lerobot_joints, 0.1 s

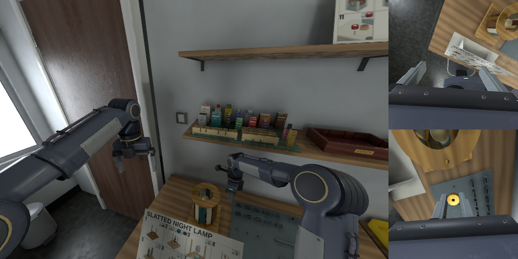R joints -3 33 1 86 -23 64 -44, 520 -219 1005, 0 0 -100, 85 -52 0, 23. L joints -20 19 1 63 -20 104 17, 457 186 1260, 0 0 -100, 0 -100 0, 110. Torso joints 544. Base. Camera 65 -5 1592, 91 -5 -41, -5 -100 0
{"right_j1.pos": -2.9, "right_j2.pos": 33.2, "right_j3.pos": 1.4, "right_j4.pos": 85.6, "right_j5.pos": -23.3, "right_j6.pos": 64.4, "right_j7.pos": -43.7, "right_grip.pos": 21, "left_j1.pos": -20.0, "left_j2.pos": 19.4, "left_j3.pos": 1.0, "left_j4.pos": 62.9, "left_j5.pos": -19.7, "left_j6.pos": 104.3, "left_j7.pos": 17.2, "left_grip.pos": 100, "t1.pos": 543.6, "forward.pos": 0.0, "left.pos": 0.0, "turn_left.pos": 0.0}

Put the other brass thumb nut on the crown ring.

{"right_j1.pos": -6.2, "right_j2.pos": 38.0, "right_j3.pos": 3.2, "right_j4.pos": 80.7, "right_j5.pos": -24.1, "right_j6.pos": 66.3, "right_j7.pos": -45.0, "right_grip.pos": 13, "left_j1.pos": -20.0, "left_j2.pos": 19.4, "left_j3.pos": 1.0, "left_j4.pos": 63.0, "left_j5.pos": -19.7, "left_j6.pos": 104.3, "left_j7.pos": 17.2, "left_grip.pos": 100, "t1.pos": 543.6, "forward.pos": 0.0, "left.pos": 0.0, "turn_left.pos": 0.0}
